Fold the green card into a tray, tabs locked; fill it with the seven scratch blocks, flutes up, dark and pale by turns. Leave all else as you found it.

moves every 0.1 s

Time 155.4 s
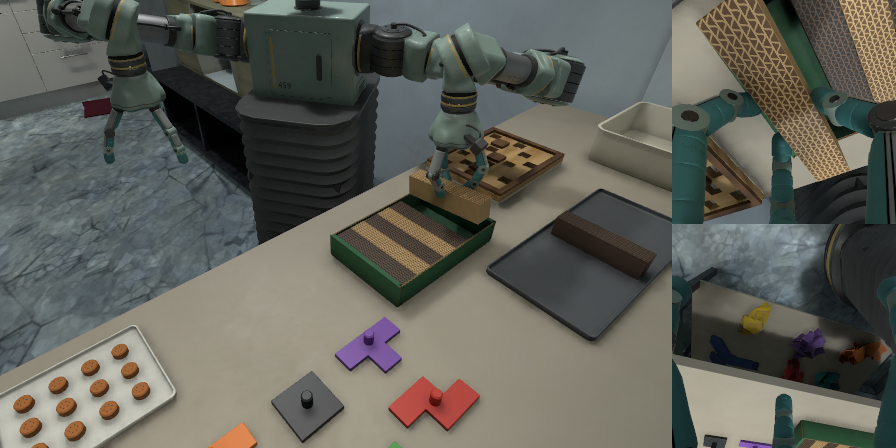C537 R410596442500600500587500549142t500418646i571541646m429541647e361546491 L557609423507599492424500435039t500532647i521486645m479485645e610570462

L495514505
L494508507501500501500
L496506504503500503500
L500512501505500505500
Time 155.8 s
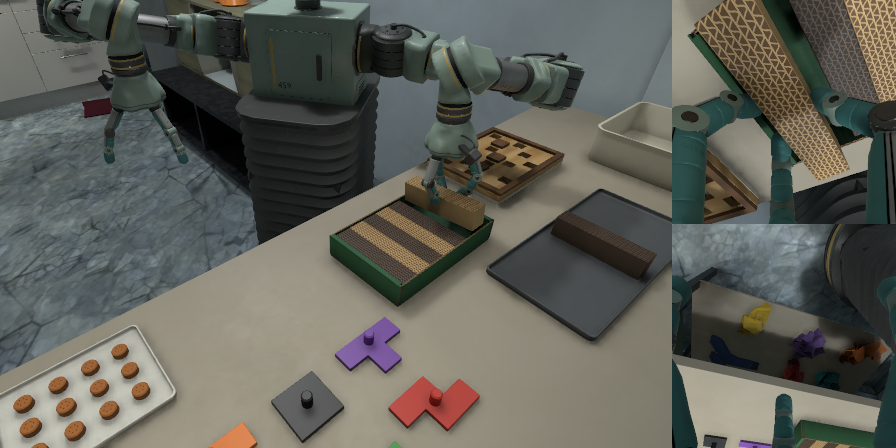C537 R410596442500600500587500549142t500418646i571541646m429541647e361546491 L556613424505600495424500435038t500531647i520485645m479485645e611572463

L503519497506500506500
L504524497505500505500
L504525496
L503518497
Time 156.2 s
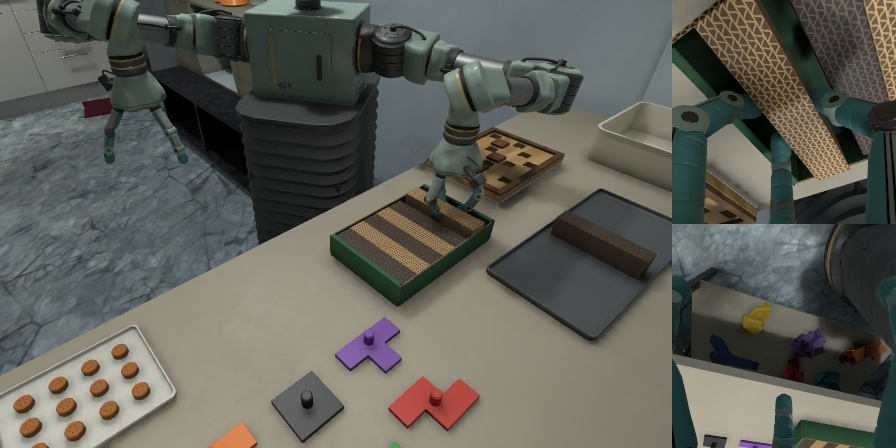C537 R410596442500600500587500549142t500418646i571541646m429541647e361546491 L557621423500600500424500435038t500531647i520485645m480485645e612575465

L502510499
hold
L500499501
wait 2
L499497502498500503500t500495499i498503499m502503499
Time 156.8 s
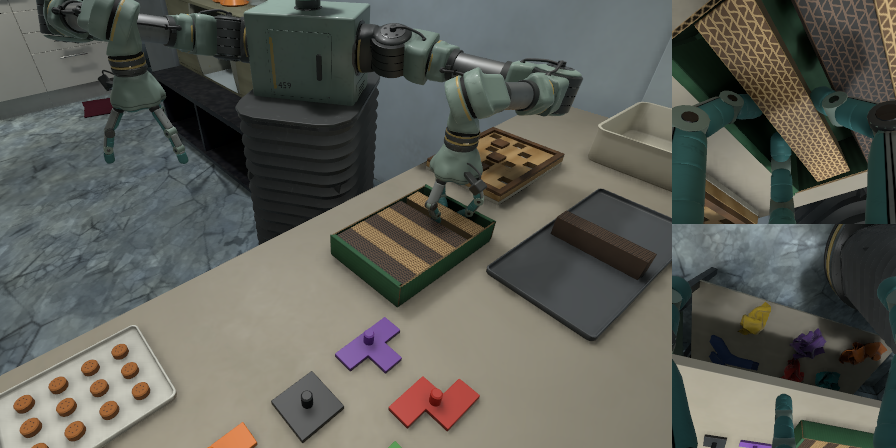C537 R410596442500600500587500549142t500418646i571541646m429541647e361546491 L557623422500600500424500435038t500531647i520485645m480485645e612576465

L499495504494500506500t500501500i499500500m500501500
L500494505489499513500t500502500i501499500m499499500
L502493506484500518500t500502500i503499500m497498500
L500493503483500520500t500503500i504498500m496498500
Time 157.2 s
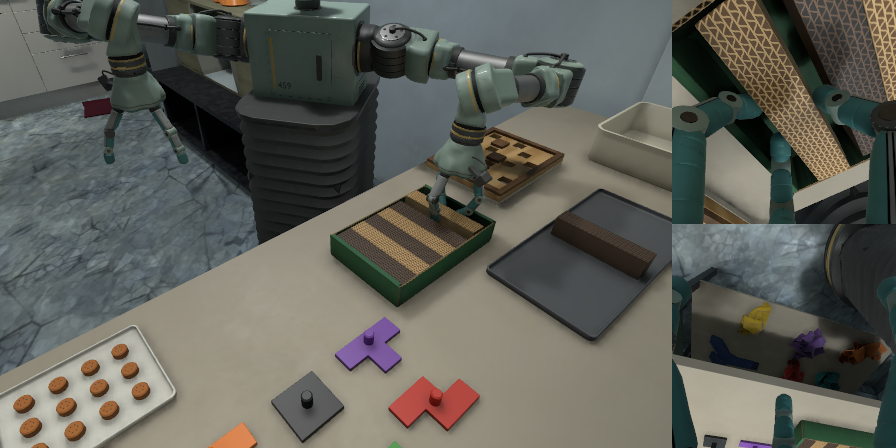C537 R410596441500600500587500549142t500418646i571541646m429541647e361546491 L557622423487599489425483436041t500534647i520484645m479484645e618574475

L492495496486500515500t500504500i508497501m493497501
L484498489492500510500t500503499i510497501m491497501
L486500489t500500499i507499501m493499501
L493499494t500499500
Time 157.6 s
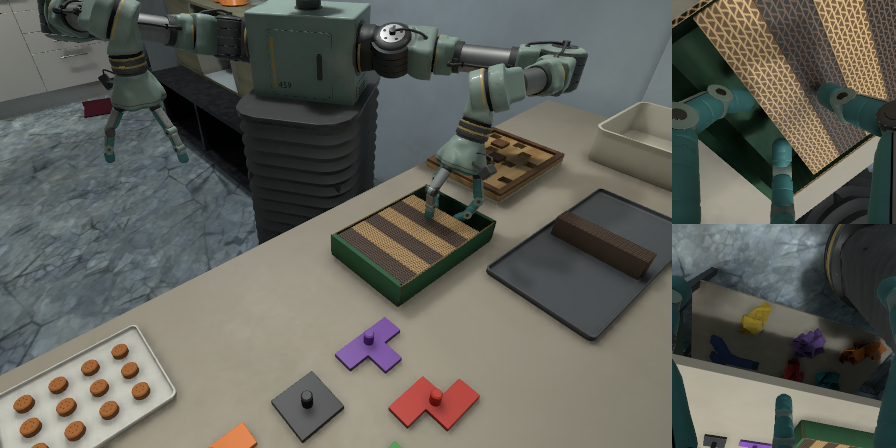C537 R410596442500600500587500549142t500418646i571541646m429541647e361546491 L553621420473593477429465439055t500537646i529481646m471481646e621571481

L499494500501500498500i502501501
L502487504503500495500
L502476504508500490500
L507470501512500486500
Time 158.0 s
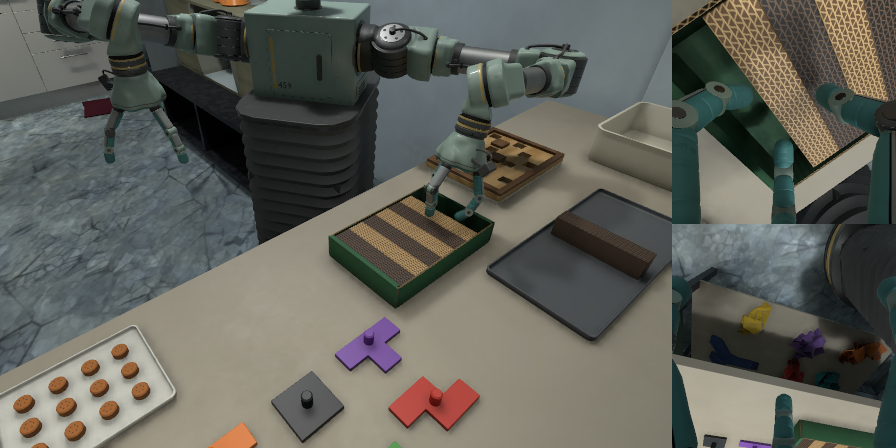C537 R410596442500600500587500549142t500418646i571541646m429541647e361546491 L554618420478595481427470438056t500536647i531482647m469482646e619572478

L525474495511500488500
L547484491507500492500
L565493489504501495500
L572496489503501496500
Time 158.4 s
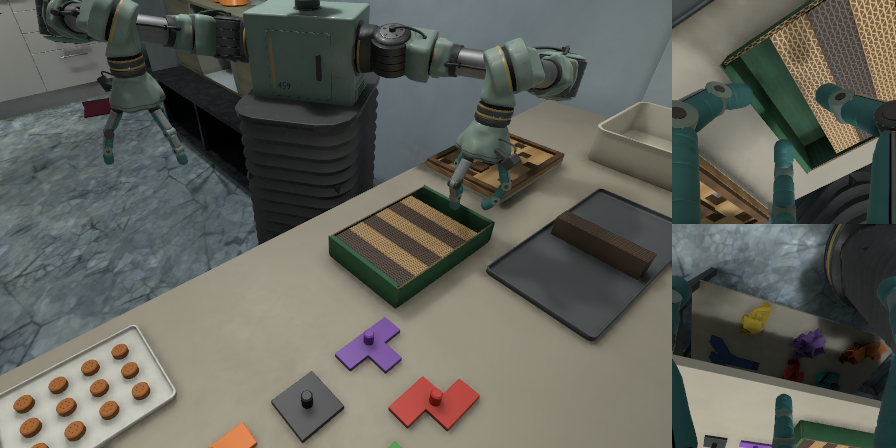C537 R410597441500600500587500549142t500418646i571541646m429541647e361546491 L564611418488599490425485436056t500536647i531482647m469482646e618572475

L572498487503501496500
L571499486503501495500
L570499486503502495500
L570498486503502495500
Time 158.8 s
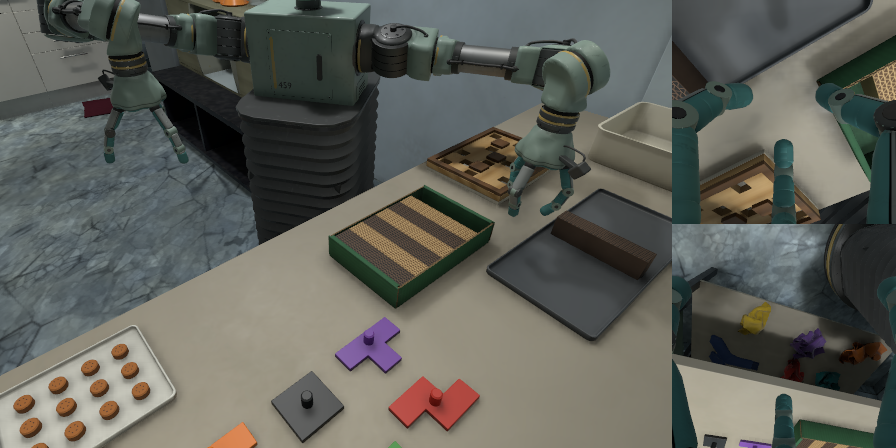C537 R410596442500600500587500549142t500418646i571541646m429541647e361546491 L593611412493600495423492437056t500536647i531482647m469482646e620570480

L571498487502501496500
L570498487502501495500
L568498488502501495500
Re501499499 L559498488503502496500e489497476
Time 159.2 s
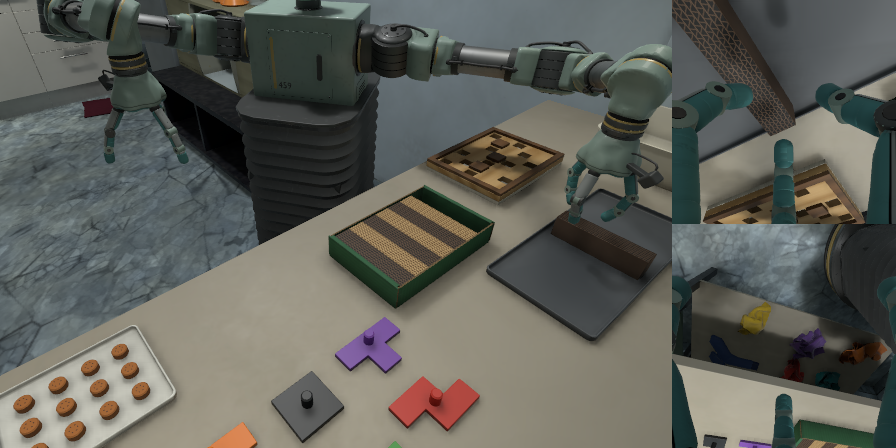C537 R410596442500600500587500549142t500418646i571541646m429541647e361546491 L618611407498600498422497438056t500536647i531482647m469482646e619570476

Re501502498 L539498493502501497500e492496482
hold
hold
L499498501
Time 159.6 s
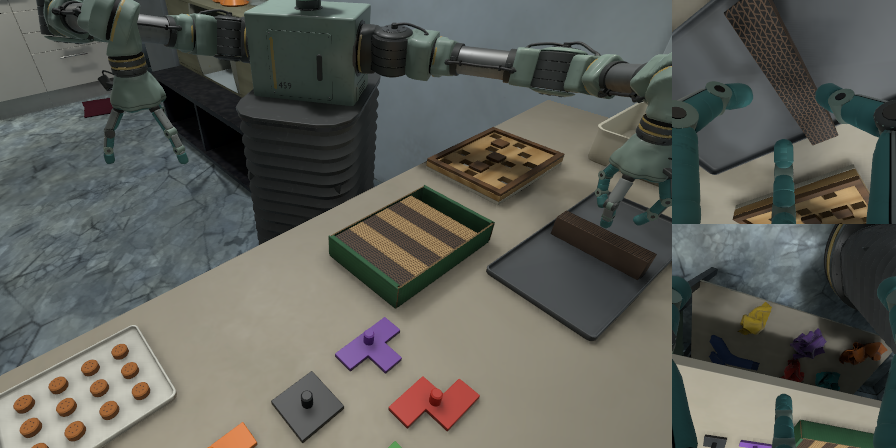C537 R410596441500600500587500549142t500418646i571541646m429541647e361547491 L629611405500600500421500438056t500536647i531482647m469482646e617569473

hold
L499501500t500502500i502499500m498499501
L498511499
L497521499499499499500m498499500
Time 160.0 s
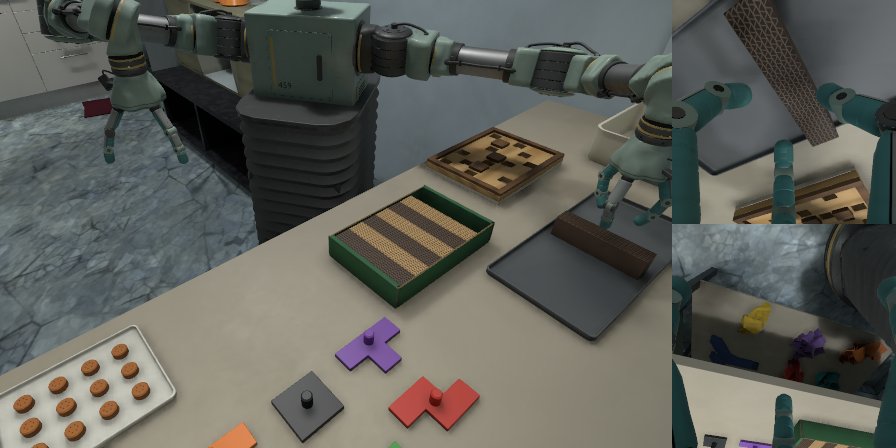C537 R410596442500600500587500549142t500418646i571541646m429541647e361547491 L629612405500600500421500439058t500538647i532481647m468481647e617570472

L497525500
L498522501
L499516501
L499511502
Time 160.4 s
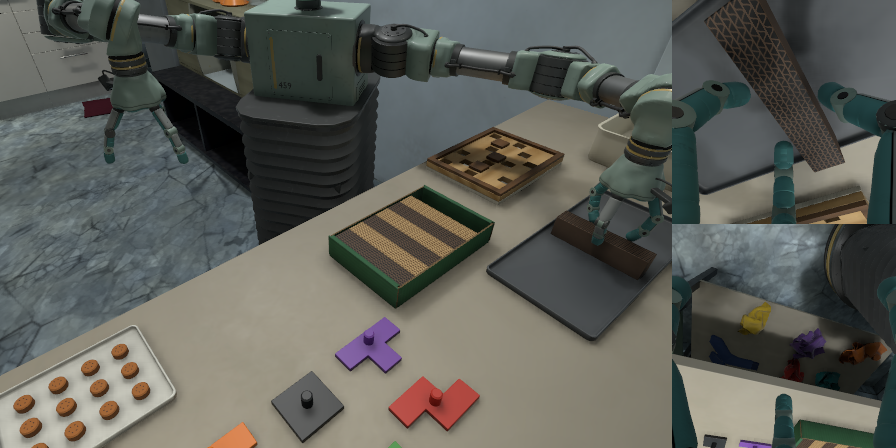C537 R410596442500600500587500549142t500418646i571541646m429541647e361547491 L628620404501600500422501438060t500538647i533481647m467481647e617572474

L499506501
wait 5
L499498502
hold
L500497502
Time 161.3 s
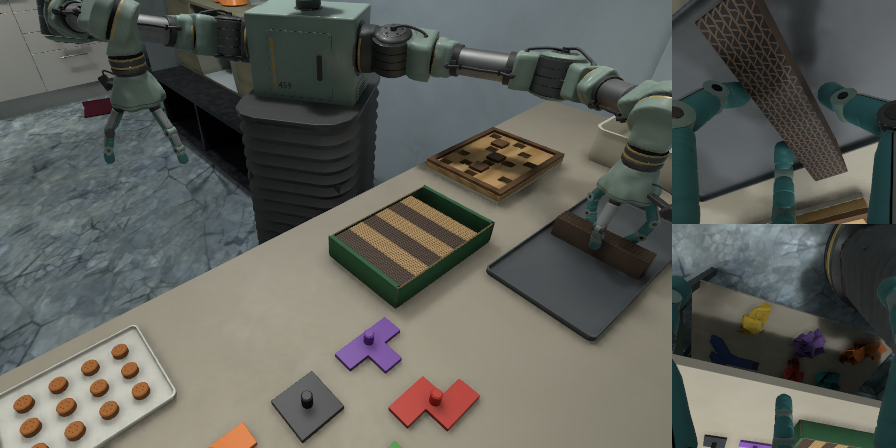C537 R410596442500600500587500549142t500418646i571541646m429541647e361547491 L628623405501600500422500438060t500538647i533481647m467481647e618572475

hold
hold
hold
Lt500494500i495503500m504503500
Lm509505500
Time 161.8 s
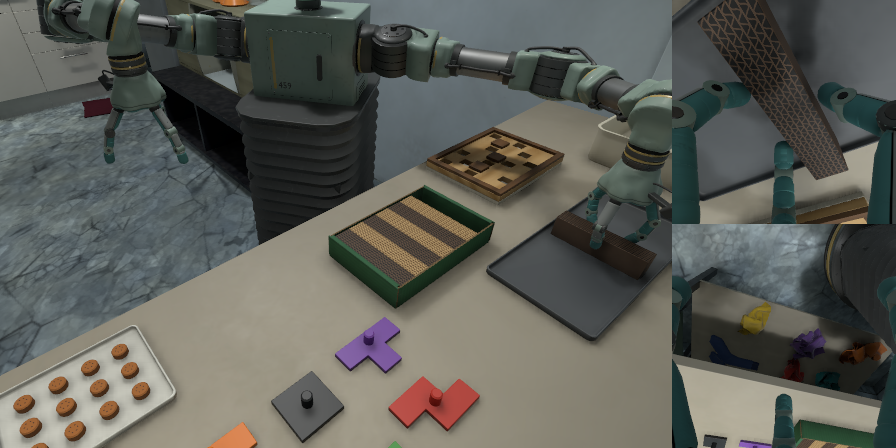C537 R410596442500600500587500549142t500418646i571541646m429541647e361547491 L628623405501600500422500438058t500537647i532481647m467481647e618572475

Lm505503500
Lt500494500i495503500m504502500
Lt500498499i498501499
L499499502t500495498i494503498m506504498
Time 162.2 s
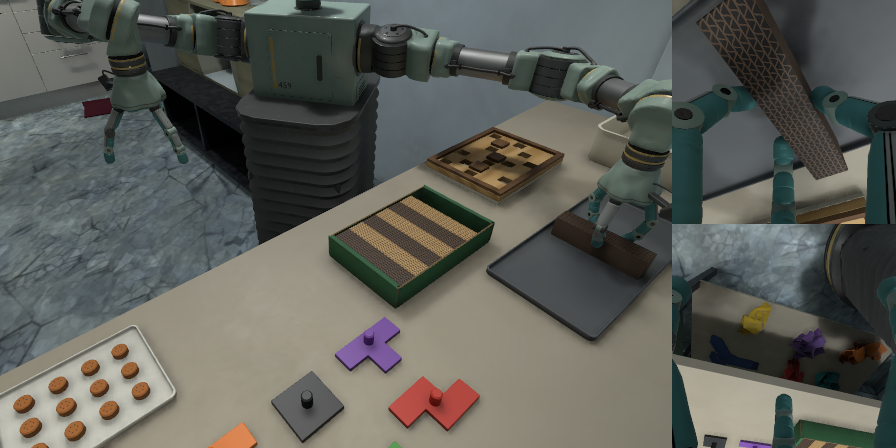C537 R410596442500600500587500549142t500418646i571541646m429541647e361547491 L628623405501600500422500438048t500532647i527484647m473483647e618572474

Lt500492497i491506496m510507496
Lt500491497i490507496m511507496
L499496501t500490497i492507497m508507497
L499490501t500489497i495506498m505506498
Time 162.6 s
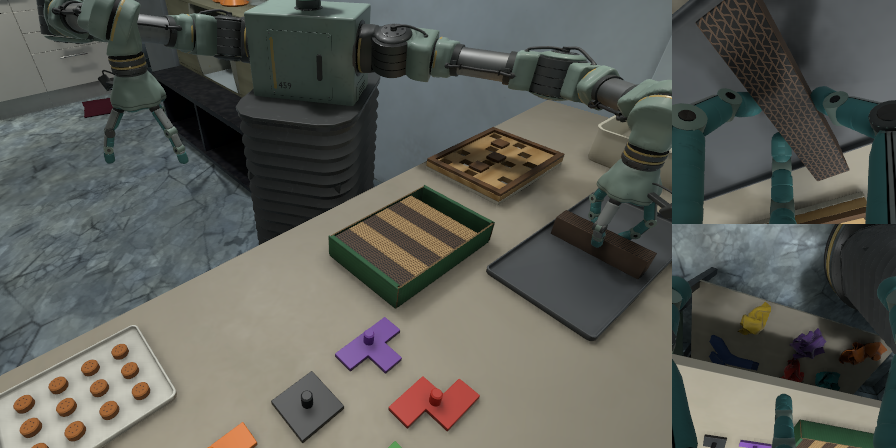C537 R410596442500600500587500549142t500418646i571541646m429541647e361547491 L628622405501600500422500438039t500532646i522485645m479485645e618572475

L499481501i497506499m503507498
L498465502t500490497
L491455504499500501500
L470458510497499502500i497508498m502508498
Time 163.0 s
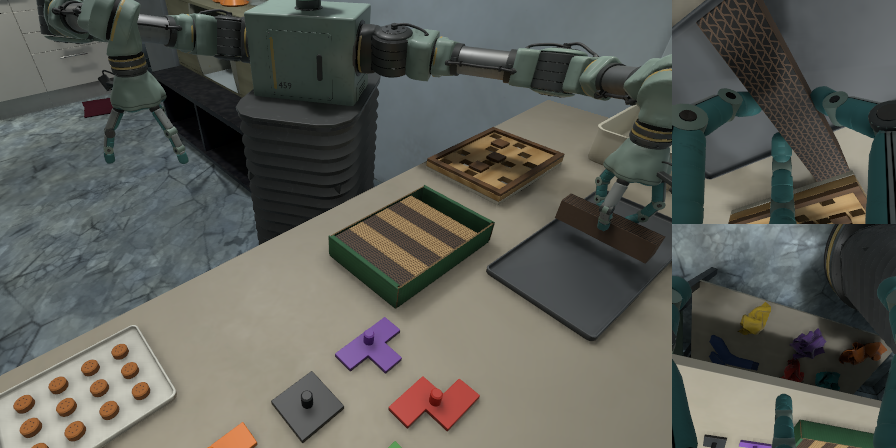C537 R410596442500600500587500549142t500418646i571541646m429541647e361547491 L627613405500600499422500438040t500532646i522485645m479485645e617570474

L447471517495499503500
L430485523494499504500
L424493526493499504500i498508498
L421498526493499505500i494505497m506505497
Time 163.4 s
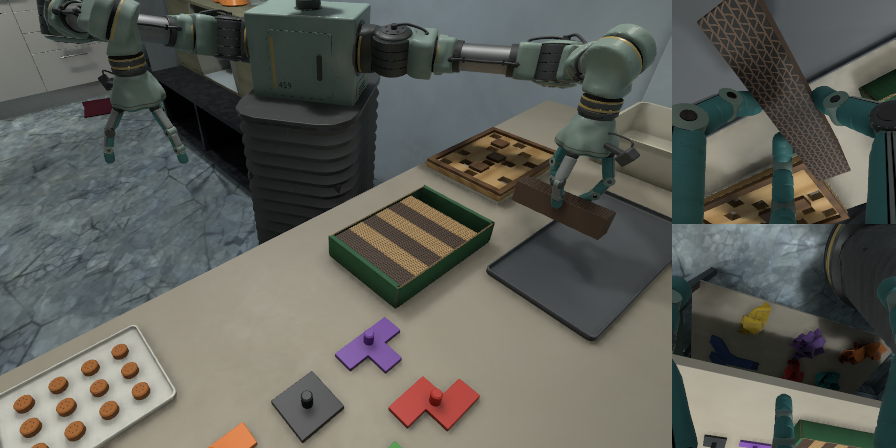C537 R410596442500600500587500549142t500418646i571541646m429541647e361547491 L603606412497600491423492437040t500532647i522486645m478486645e621568482

L420500526493499505500
L420500526493499506500
L421500526493499506500
L423499525493499506500
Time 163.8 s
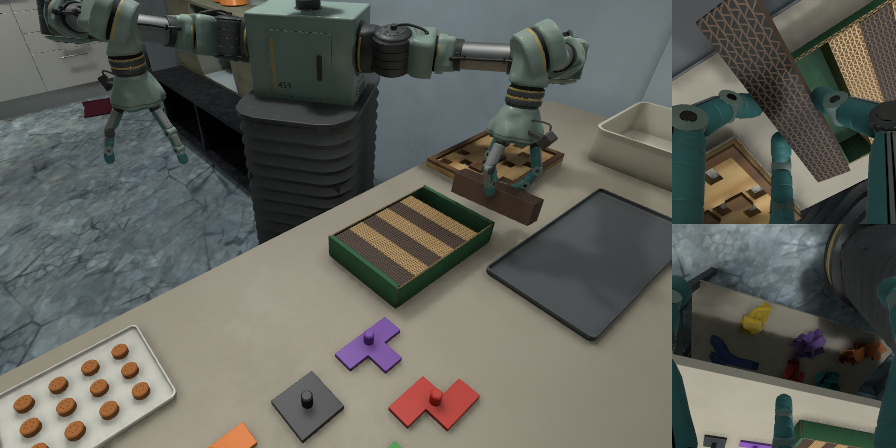C537 R410596442500600500587500549142t500418646i571541646m429541647e361547491 L576606421491598482424482437038t500532646i520485645m480485644e622568486

L431499523494500505500
L454499515496500504500
L477499508
hold
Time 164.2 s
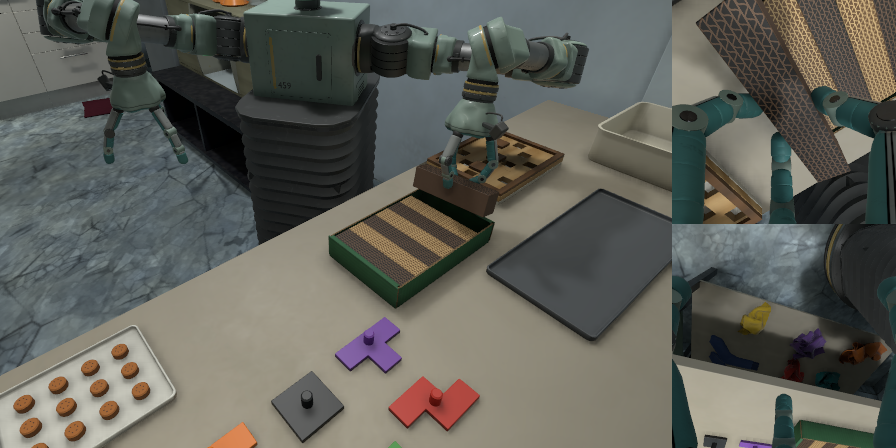C537 R410596442500600500587500549142t500418646i571541646m429541647e361547491 L561606426488597477425476438038t500532646i520485645m480485644e621569481

hold
hold
hold
L500500501
L500509500
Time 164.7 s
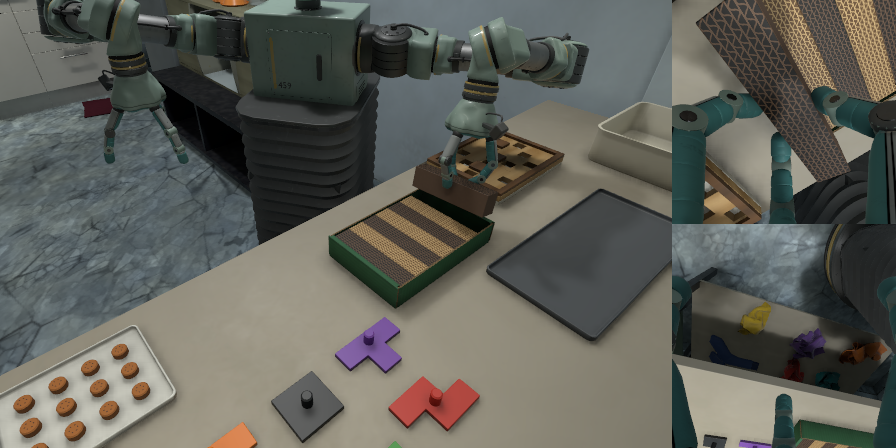C537 R410596442500600500587500549142t500418646i571541646m429541647e361547491 L561606426487597478425476438038t500532646i520485645m480485644e621569481

L500517499
L497517503
L495510507500500501500
L496505506503501504500
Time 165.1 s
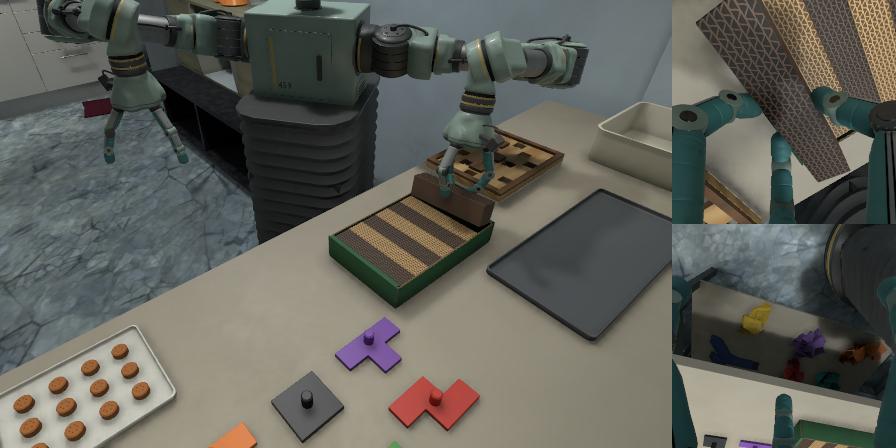C537 R410596442500600500587500549142t500418646i571541646m429541647e361547491 L560612426487597478425476438038t500532646i520485645m480485644e621569483

L500505502506501506500
L505505501506501505500
L507503503505501502500
L504501503505500496500
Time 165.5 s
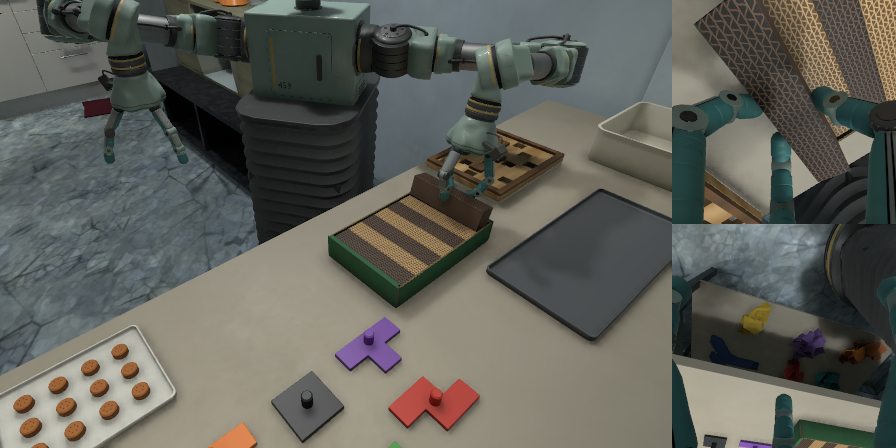C537 R410596442500600500587500549142t500418646i571541646m429541647e361547491 L561614427482597484426476437038t500532646i520485644m480485644e622569484

L500501500508500491500
L495504497510500488500
L494506495510500488500
L495509496508500490500
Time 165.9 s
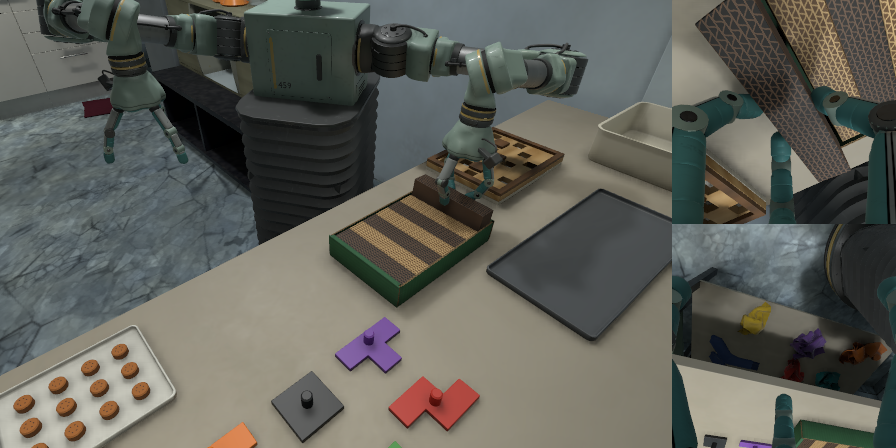C537 R410596441500600500587500549142t500418646i571541646m429541647e361547491 L561615426493600495424491436038t500532646i520485644m480485644e617572474

L496510498506500493500e488503477
L498507500503500496500
hold
L499499501
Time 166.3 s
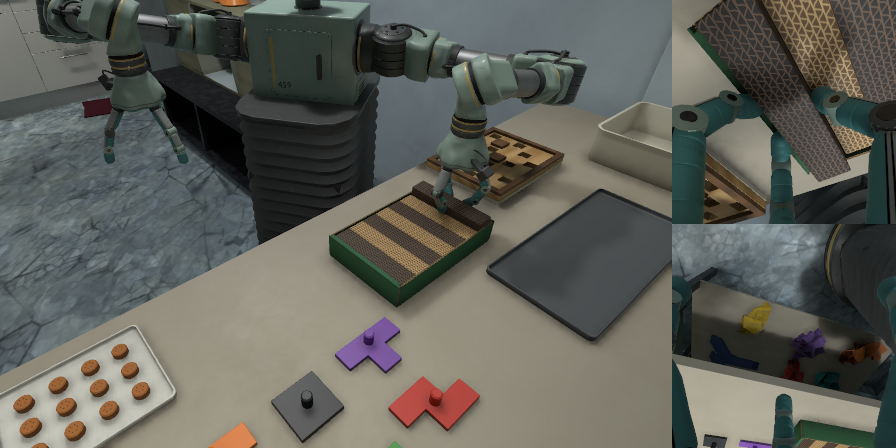C537 R410596442500600500587500549142t500418646i571541646m429541647e361547491 L560618426500600500424500435038t500532646i520485644m480485644e615572469

hold
hold
hold
L500497501t500492498i497505499m503504499
L500495501t500497500i499502500m501501500
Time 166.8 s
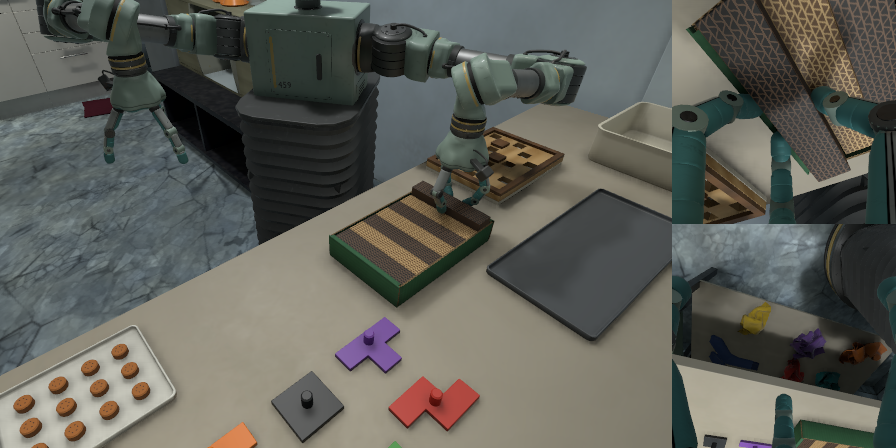C537 R410596442500600500587500549142t500418646i571541646m429541647e361547491 L560618426500600500424500436038t500532647i520485645m480485644e614572469

L500487501t500501500i501500500m499500500
L497481500t500502500i502499500m498499500
L487483492497500503500t500503500i503498500m497499500
L477492485494500506500t500504500i504498500m496498500
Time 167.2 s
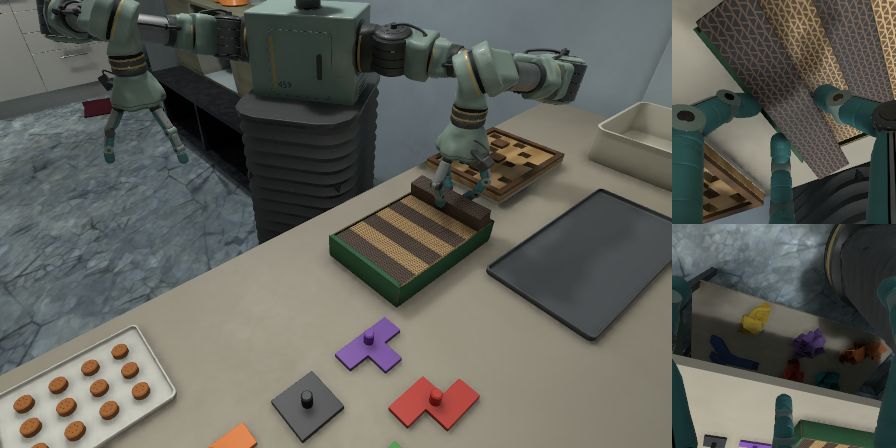C537 R410596442500600500587500549142t500418646i571541646m429541647e361547491 L558613424498600498424497436044t500535647i522483645m478484645e614571467

L478506486494500506500t500511499i514494501m486494501
L486516492497500504500t500515500i521491502m478491502
L495517498t500511500i523491501m476491501
L499513500i519493500m480493500
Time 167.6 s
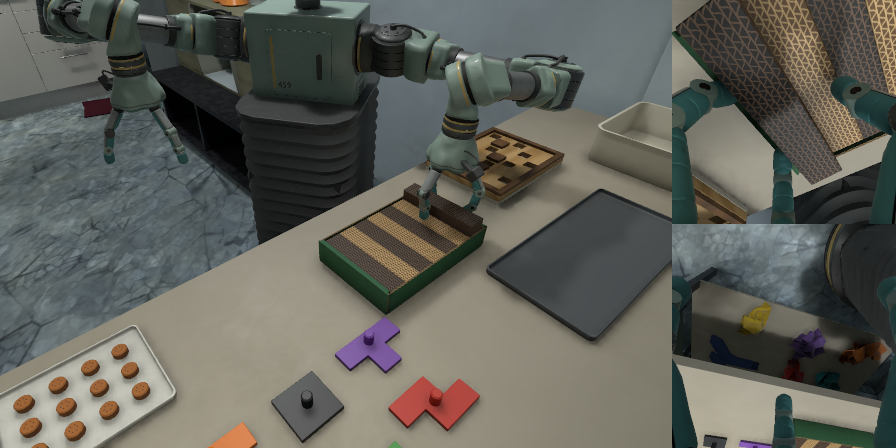C537 R410596442500600500587500549142t500418646i571541646m429541647e361547491 L553617421493600495424491436079t500549647i539475646m459475646e612574465

L500506501i515496500m486495500
L500501501i514497500m488496500
L501488500503500497500i513497500
L501471499505500495500
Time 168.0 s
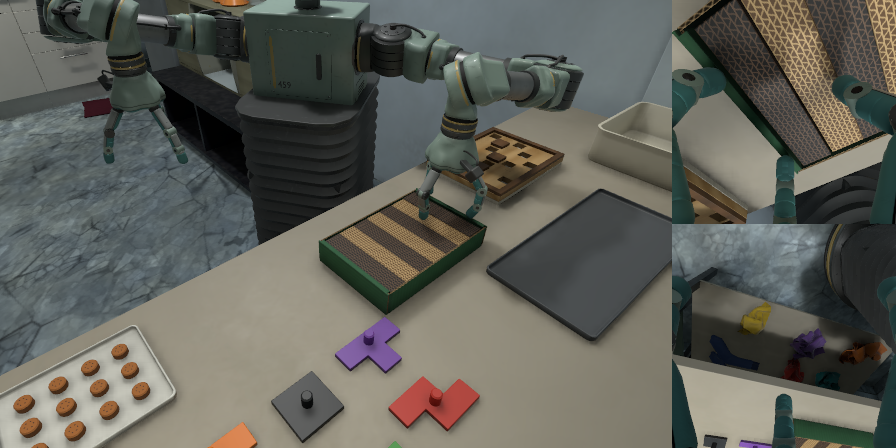C537 R410596442500600500587500549142t500418646i571541646m429541647e361547491 L553617421495600496424493436094t500549647i551473646m449472646e611574464

L502452498504500495500i499500501m503501501
L503441497503500496500i492503501m508503501
L505437496i490503501m509503501
L506439495m506503500e491462493
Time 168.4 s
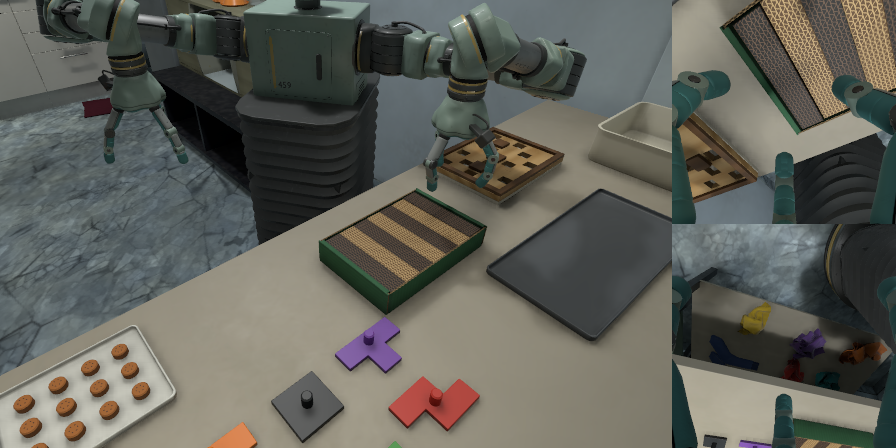C537 R410596442500600500587500549142t500418646i571541646m429541647e361547491 L555596419500600500424500436087t500549647i546474647m454474647e607565458

L505457496e494470497
Le497481500
Lm501500500
hold
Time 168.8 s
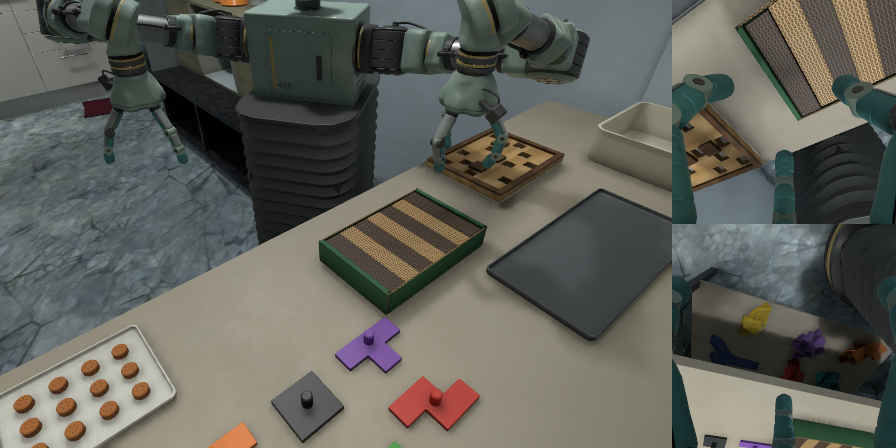C537 R410596442500600500587500549142t500418646i571541646m429541647e361547491 L556589418500600500424500436084t500550647i544475647m456475647e606557458

hold
hold
hold
L500499501
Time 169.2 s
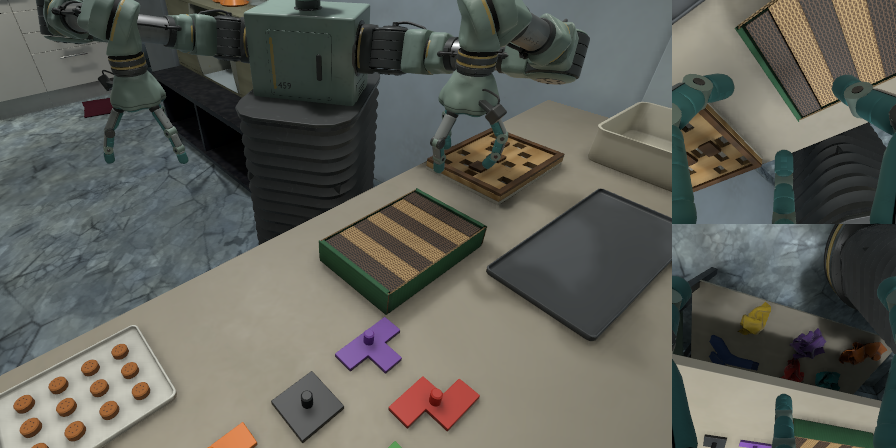C537 R410596442500600500587500549142t500418646i571541646m429541647e361547491 L556589418500600500424500436084t500550647i544475647m456475647e606557458

hold
hold
hold
hold
